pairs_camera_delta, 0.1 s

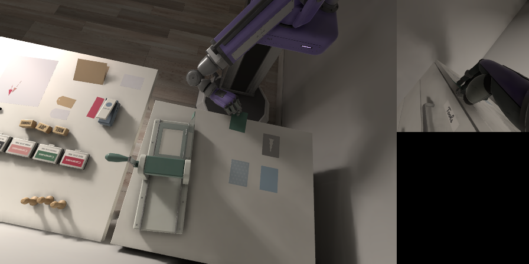R 168 -87 826, 52 67 54, 60 16 -78, 3, tips 15 38 122, 24 58 122, 7 55 122, -8 31 79, -18 32 70. Camera 741, 8 -35 -93

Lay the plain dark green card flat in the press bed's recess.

grip=-1 thumb thumb_x=+0 thumb_y=+0 thumb_z=+0 index index_x=+0 index_y=-2 index_z=-1 ring ring_x=-1 ring_y=+0 ring_z=+0 little little_x=+1 little_y=+0 little_z=+0
